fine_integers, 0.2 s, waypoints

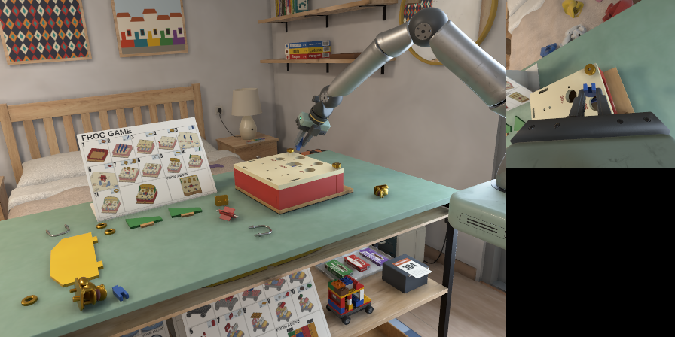R 675 302 155, 59 18 -78, -17 -93 -33, 19. Base. Camera -513 1093 502, 86 -42 -29, -46 -89 -7
67464,30191,15543,-27076,3841,-8646,1915,0,0,0

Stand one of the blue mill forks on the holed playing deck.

65682,33468,15598,-28098,1573,-10509,846,3,24,0
